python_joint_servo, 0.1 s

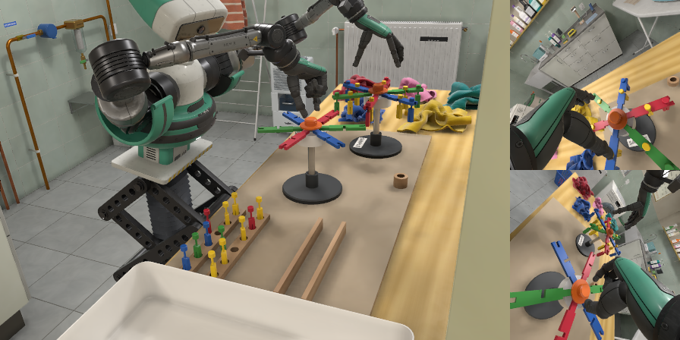R joints 148 46 -114 112 120 -51 -20, 474 -52 234, 25 -8 -96, 26 97 -1, 25, tips 14 20 124, 16 74 126, 6 44 67, -10 41 59, -21 39 53. L joints 117 59 -76 100 75 -92 48, 562 274 267, 0 -1 -100, -98 -18 0, 96, tips 15 12 123, 21 -106 124, 4 -106 125, -13 -107 122, -28 -104 102. Torso joints 193. Base. Camera 851 -1135 640, -40 80 -44, 91 42 -7
right.servo_j([2.590, 0.798, -1.995, 1.961, 2.101, -0.884, -0.341])
right.gripper.move(0.025)
right.move_thumb(0.014, 0.020, 0.124)
right.move_index(0.016, 0.074, 0.126)
right.move_middle(0.006, 0.044, 0.067)
right.move_ring(-0.010, 0.041, 0.059)
right.move_little(-0.021, 0.039, 0.053)
left.servo_j([2.049, 1.035, -1.331, 1.742, 1.307, -1.602, 0.836])
left.gripper.move(0.096)
left.move_thumb(0.015, 0.012, 0.123)
left.move_index(0.021, -0.106, 0.124)
left.move_middle(0.004, -0.106, 0.125)
left.move_ring(-0.013, -0.107, 0.122)
left.move_little(-0.028, -0.104, 0.102)
torso.move(0.193)
base.move(0.000, 0.000, 0.000)

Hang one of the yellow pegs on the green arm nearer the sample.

right.servo_j([2.593, 0.795, -1.980, 1.946, 2.113, -0.903, -0.346])
right.move_thumb(0.014, 0.019, 0.124)
right.move_index(0.015, 0.074, 0.126)
right.move_middle(0.006, 0.044, 0.073)
right.move_ring(-0.010, 0.040, 0.063)
right.move_little(-0.021, 0.039, 0.055)
